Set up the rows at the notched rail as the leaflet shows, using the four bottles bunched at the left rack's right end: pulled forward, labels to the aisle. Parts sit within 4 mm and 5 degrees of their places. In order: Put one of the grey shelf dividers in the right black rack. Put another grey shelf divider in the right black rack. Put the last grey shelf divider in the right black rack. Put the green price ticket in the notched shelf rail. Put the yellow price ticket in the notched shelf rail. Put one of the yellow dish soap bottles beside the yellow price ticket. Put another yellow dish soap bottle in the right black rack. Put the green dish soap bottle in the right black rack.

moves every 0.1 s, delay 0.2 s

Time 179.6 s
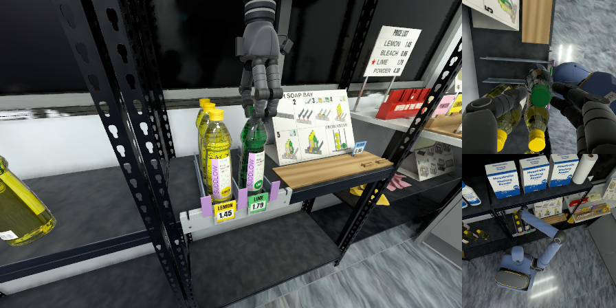C529 R511524342501600496530496405049t500464676i515537678m485534678e590434263 E514529

R499482499
R499475498
R500474496e486490482
R503480487
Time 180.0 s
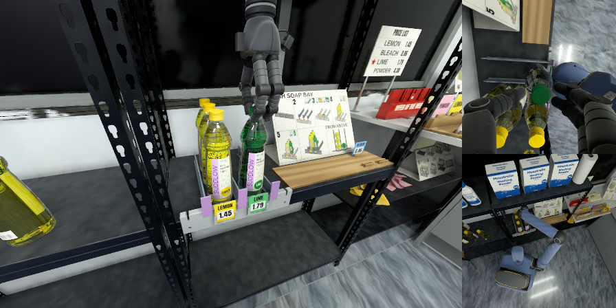C529 R511520342501600496530496405050t500463676i515536678m485535678e587432260 E514529

R507488474
R508491459
R506489447
R502484439
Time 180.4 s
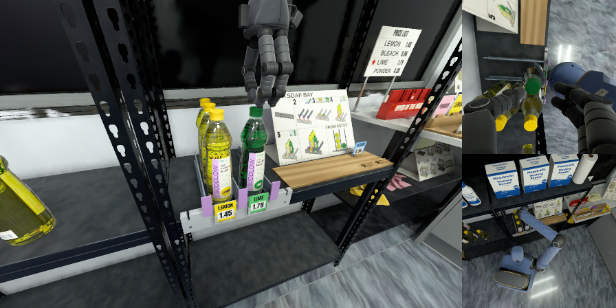C529 R514513334501600496530496405050t500463676i515536678m485535678e591430250 E514529

R499481437e519497459
R497481439e515497459
R497482443
R498485452e512502475
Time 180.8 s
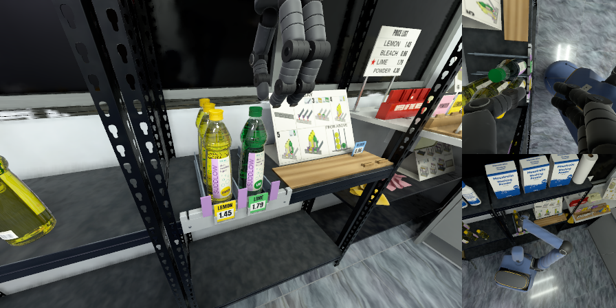C529 R515507310501600497530497405050t500463676i515536678m485535678e600429233 E514529

R498489465e510503488
R498493480e506502496
hold
R498499498
